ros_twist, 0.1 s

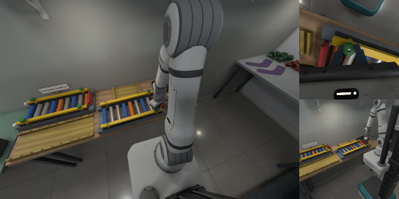R 372 -37 101, 0 0 -100, -46 89 0, 29. Base. Camera -5 130 740, 59 -17 -79, -28 -96 0

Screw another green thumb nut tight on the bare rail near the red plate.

twist: {linear: {x: -0.007, y: 0.001, z: -0.002}, angular: {x: 0.00, y: 0.00, z: -0.67}}
gripper: {position: 0.019}
cmd_vel: {linear: {x: 0.000, y: 0.000}, angular: {z: 0.00}}
